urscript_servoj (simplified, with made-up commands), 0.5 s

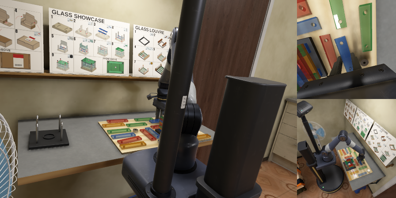R joints 28 46 84 0 49 59, 485 -226 40, 1 0 -100, 100 5 1, 29. Torso joints 527. Base. Camera -428 488 463, 80 -54 -26, -52 -84 14
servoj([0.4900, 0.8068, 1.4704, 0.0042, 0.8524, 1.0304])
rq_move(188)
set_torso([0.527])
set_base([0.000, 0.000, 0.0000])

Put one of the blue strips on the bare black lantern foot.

servoj([0.3072, 0.6647, 1.5714, 0.0076, 0.8961, 1.2275])
rq_move(212)
set_base([0.000, 0.000, -0.0004])
